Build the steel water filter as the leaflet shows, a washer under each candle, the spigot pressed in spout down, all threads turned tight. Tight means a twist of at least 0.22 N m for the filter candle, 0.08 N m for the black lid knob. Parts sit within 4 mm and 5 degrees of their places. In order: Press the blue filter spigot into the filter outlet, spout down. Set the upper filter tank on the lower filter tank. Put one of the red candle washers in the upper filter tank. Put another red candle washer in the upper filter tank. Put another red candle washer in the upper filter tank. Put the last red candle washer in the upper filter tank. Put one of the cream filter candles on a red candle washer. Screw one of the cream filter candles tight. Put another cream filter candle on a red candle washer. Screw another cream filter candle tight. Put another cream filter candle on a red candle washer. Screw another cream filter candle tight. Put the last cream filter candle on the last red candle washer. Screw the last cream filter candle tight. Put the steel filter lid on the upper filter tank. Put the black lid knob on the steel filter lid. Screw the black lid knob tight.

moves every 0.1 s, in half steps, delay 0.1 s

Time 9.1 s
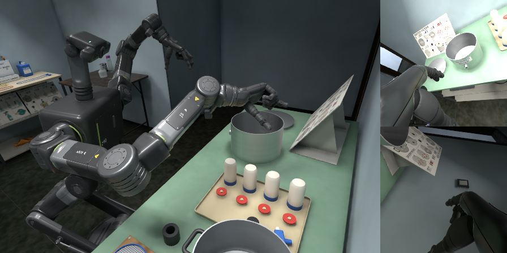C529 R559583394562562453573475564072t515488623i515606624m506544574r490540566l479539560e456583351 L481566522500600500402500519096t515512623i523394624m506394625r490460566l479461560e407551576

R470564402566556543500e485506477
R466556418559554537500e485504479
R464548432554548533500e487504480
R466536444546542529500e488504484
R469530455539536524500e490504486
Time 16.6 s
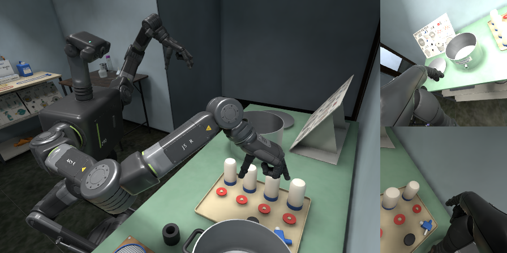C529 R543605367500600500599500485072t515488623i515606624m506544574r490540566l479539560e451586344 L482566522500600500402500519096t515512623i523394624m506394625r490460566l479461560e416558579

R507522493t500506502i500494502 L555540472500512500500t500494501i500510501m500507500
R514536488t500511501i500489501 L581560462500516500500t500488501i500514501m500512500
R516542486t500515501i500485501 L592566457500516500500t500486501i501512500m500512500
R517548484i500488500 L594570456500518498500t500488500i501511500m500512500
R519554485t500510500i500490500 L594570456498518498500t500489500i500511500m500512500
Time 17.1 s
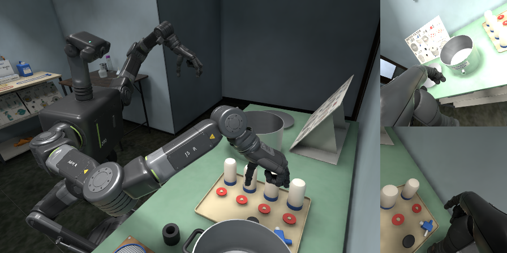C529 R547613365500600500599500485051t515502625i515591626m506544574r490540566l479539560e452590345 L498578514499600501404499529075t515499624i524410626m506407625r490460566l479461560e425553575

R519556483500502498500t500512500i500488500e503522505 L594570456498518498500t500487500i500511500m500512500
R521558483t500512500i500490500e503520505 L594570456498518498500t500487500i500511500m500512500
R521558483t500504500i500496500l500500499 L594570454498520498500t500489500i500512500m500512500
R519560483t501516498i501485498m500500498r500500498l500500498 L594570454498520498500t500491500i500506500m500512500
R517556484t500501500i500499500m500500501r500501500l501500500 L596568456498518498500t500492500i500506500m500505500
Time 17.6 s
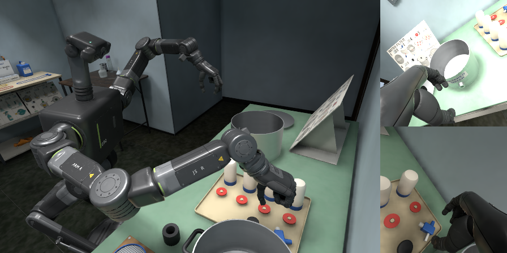C529 R552628361500600500599500484030t515515625i515577626m506544574r490540566l478539559e453596346 L522596503499600500411499545039t515481624i524428626m506426625r490460566l479461560e444549565

R514552488t500504499i500495499m500500501 L594568458499518496500t500497500m500505500
R511546492t499495500i499506500r500500501l500500501 L583560460498516498500t500497500
R507538493 L568550466500514498500t500496499i500503499m500504499l500500499
R503530496 L540528480t500498500i500501500m500501500
R498520500 L515508492
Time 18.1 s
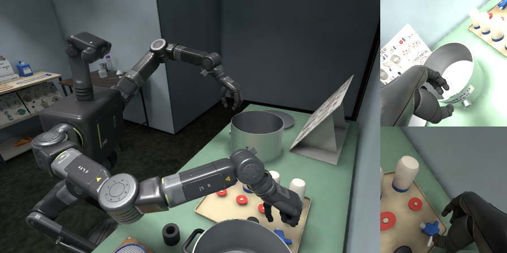C529 R556640359500600500599500484027t515518624i515576625m506544574r490540566l479539560e454601349 L543612494499600501418499557025t515473624i524433625m506434625r490460566l478461559e461553553

R496510499 L500496498498500498500i500499500
R496502499 Ll501500501
hold
hold
hold
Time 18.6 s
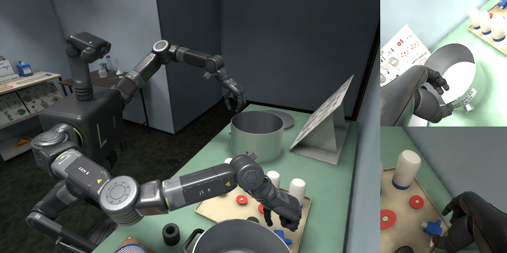C529 R556643359500600500599500484027t515517624i515576625m506544574r490540566l478539560e454602349 L544612493500600500418500557026t515474625i524433625m506433625r490460566l479461560e461553553

hold
L496496499
L494494499
hold
hold
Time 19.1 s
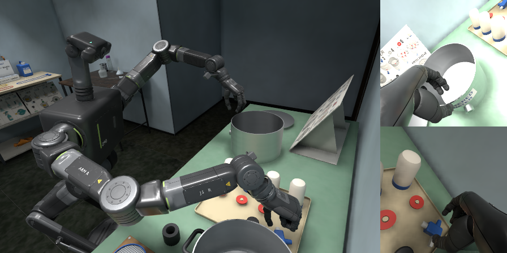C529 R556643359500600500599500484027t515517624i515576625m506544574r490540566l478539560e454602349 L543612493500600500418500557026t515474625i524433625m506433625r490460566l479461560e461553553

L498496500
hold
R496496501
R496506501
R496528501
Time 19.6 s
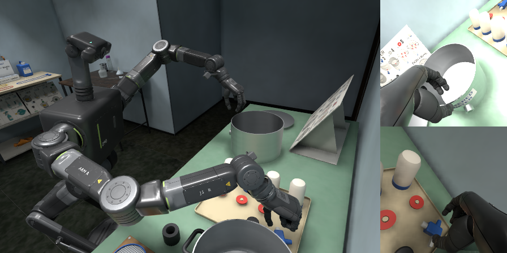C529 R556642359500600500599500484027t515517624i515576625m506544574r490540566l478539560e454602348 L543612493500600500418500557026t515474625i524433625m506433625r490460566l479461560e461553553

R496546501
R496548501
R498538500t500505500i500497500 L498498500
R498530500i500496500
R498520500t500505500
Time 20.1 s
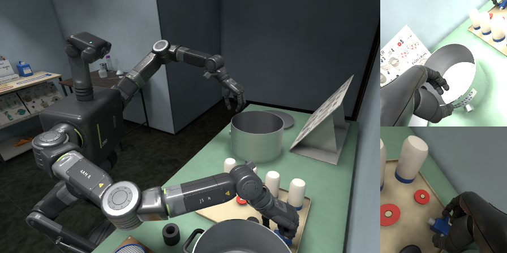C529 R555653359500600500599500484024t515520624i515575625m506544574r490540566l478539560e453607349 L543612493500600500418500557026t515474625i524433625m506433625r490460566l479461560e461553553

R496510499t500504500i500497500
Ri500497500
Rt500503500i500497500
R498498500t500503500i500497500
Rt500503500i500497500
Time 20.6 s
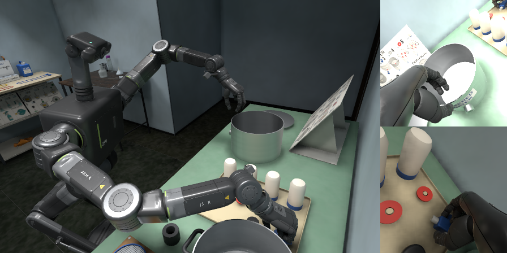C529 R555655359500600500599500484017t515525624i515570625m506544574r490540566l478539560e453608349 L543612493500600500418500557026t515474625i524433625m506433625r490460566l479461560e461553553

Rt500503500i500497500
Rt500503500i500497500
Rt500503500i500497500
Rt500499500i500497500
Rt501509498i501491498m500500499r500500499l500500499
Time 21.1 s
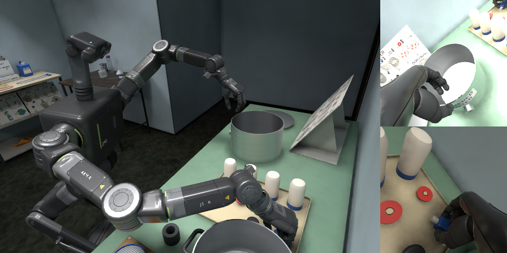C529 R555655359500600500599500484012t515528624i516567625m506544574r490540566l478539560e453608349 L543612493500600500418500557026t515474625i524433625m506433625r490460566l479461560e461553553

R498496500t502523492i503478492m500500497r500500497l501500497
R498476500t504536484i505468485
R498450500i505468485m500500497r500500497l501501497e504472499
R498434500t504535484i505467484m500500497r500500497
R496432499m500500497r500500497l500500498
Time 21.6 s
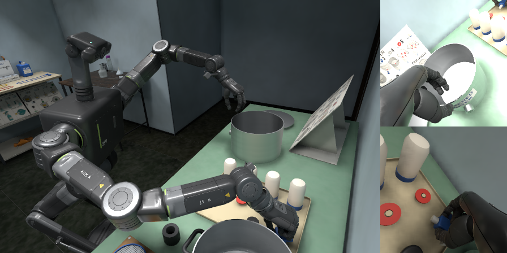C529 R555649359500600500599500484008t515531623i517565625m506544571r490540563l479540556e453604348 L543612493500600500418500557026t515474625i524433625m506433625r490460566l479461560e461552553

R493438509502494498500m500500497r500500497l500500498
R489438521505486497500
R482446536507474493500t506534484m500500497r500501497l500501498
R475454547509466491500
R471464556512460490500t507534484m500500497l500501498
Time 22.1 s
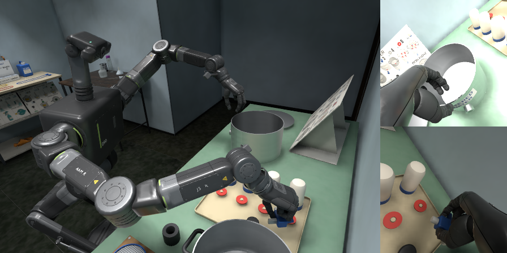C529 R553635364504600503600497497008t514531623i517565625m506544566r491541558l479540553e451601345 L543612493500600500418500557026t515474625i524433625m506433625r490460566l479461560e461553553

R471466558512456488500m500500497r499501498
R471470560510454487500
R471470558510456485500e488506486
R473470557510458485500t507534484i504467484m500501499r500502499l500501499e491508493
R476472553508460485500e496510497
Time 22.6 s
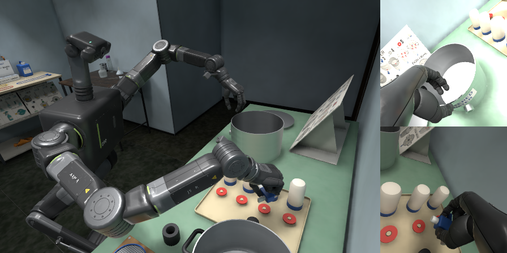C529 R547627379511598515593485532008t515531624i517565625m506544563r490542556l478541551e447603340 L543612493500600500418500557026t515474625i524433625m506433625r490460566l479461560e461553553

R478474553508462485500
R478472553507460483500
R475470557507458481500
R473474559507456481500
R475480559505456479500
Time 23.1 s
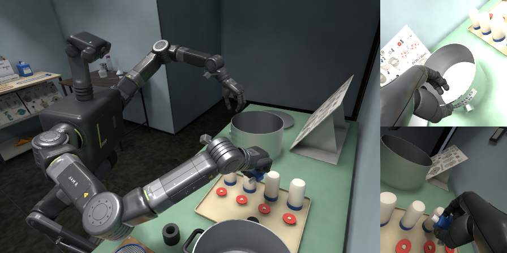C529 R541621394518595525573470561009t518531624i515565625m506545562r490543556l478542551e447607341 L543612493500600500418500557026t515474625i524433625m506433625r490460566l479461560e461553553

R477486557506458477500
R476492561504456474500t502534484
R476494561504456474500
R476496561502456474500
R479496556502460474500
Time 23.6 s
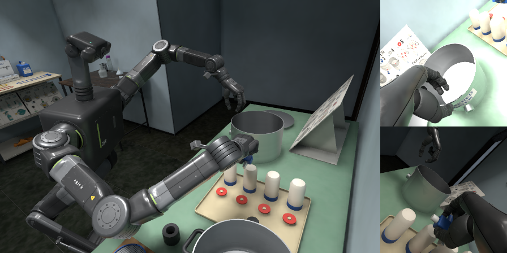C529 R536618409526589537537455581009t517531624i515565625m506545562r490543556l478542551e450613347 L543612493500600500418500557026t515474625i524433625m506433625r490460566l479461560e461553553

R479498557501458470500
R479498559501456468500
R479500559499458467500
R482500554499464469500e517506533
R484498554499464467500e517502533
